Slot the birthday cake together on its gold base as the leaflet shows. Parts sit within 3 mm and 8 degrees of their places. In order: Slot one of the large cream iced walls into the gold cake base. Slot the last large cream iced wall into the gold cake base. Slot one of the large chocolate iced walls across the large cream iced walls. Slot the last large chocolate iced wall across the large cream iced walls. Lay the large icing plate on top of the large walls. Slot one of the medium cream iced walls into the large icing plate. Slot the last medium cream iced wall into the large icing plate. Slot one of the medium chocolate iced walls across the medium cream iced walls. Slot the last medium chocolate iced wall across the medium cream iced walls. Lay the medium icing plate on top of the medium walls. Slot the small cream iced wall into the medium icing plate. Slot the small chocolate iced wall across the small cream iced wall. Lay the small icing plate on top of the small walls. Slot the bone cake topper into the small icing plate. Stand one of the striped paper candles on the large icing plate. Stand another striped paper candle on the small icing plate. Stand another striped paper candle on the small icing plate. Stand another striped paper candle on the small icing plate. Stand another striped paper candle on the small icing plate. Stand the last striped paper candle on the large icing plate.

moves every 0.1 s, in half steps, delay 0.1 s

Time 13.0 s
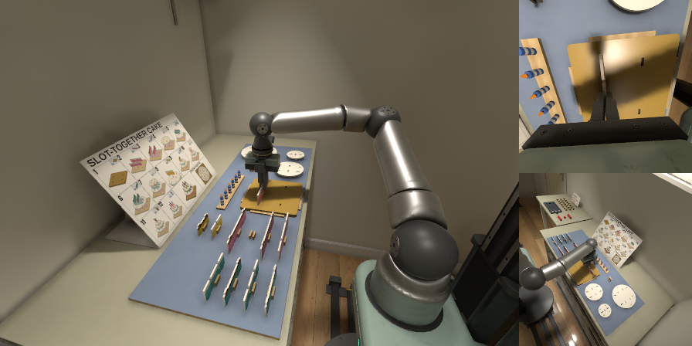C531 R498624426499600500597501474003e589565423

hold
hold
hold
R500496500
R500480500e498498499
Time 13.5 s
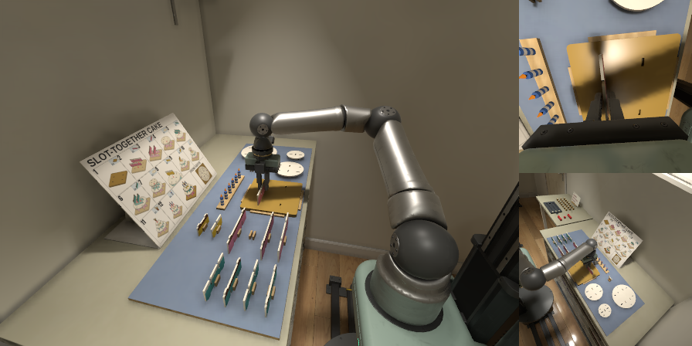C531 R499624426499600500597501474013e589565423

R500460496500500500507
R504448477
R511444453
R517466429e514472485
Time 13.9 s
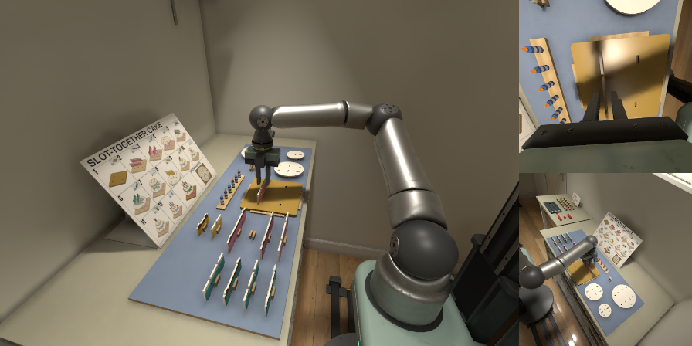C531 R499615422499600500597501474020e590560420

R521492410e514482488
R522502404e513482487
R523502402498500499500e508480486
R522504401e504478486
